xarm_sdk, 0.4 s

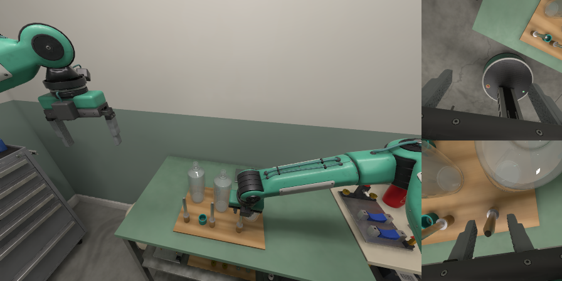R 516 -150 141, 25 -5 -97, -27 -96 -1, 44. L 514 274 479, 0 0 -100, 0 -100 0, 110. Base. Camera 145 -5 705, 84 -5 -54, -6 -100 0
right.set_servo_cartesian([515.6, -150.2, 140.6, -179.1, -14.8, -15.7])
right.set_gripper_position(339)
left.set_servo_cartesian([514.2, 274.4, 479.4, 180.0, 0.1, 0.0])
left.set_gripper_position(850)
base.move(0.0, 0.0, 0.0)

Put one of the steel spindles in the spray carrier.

right.set_servo_cartesian([515.7, -149.7, 131.9, -178.9, -14.9, -15.7])
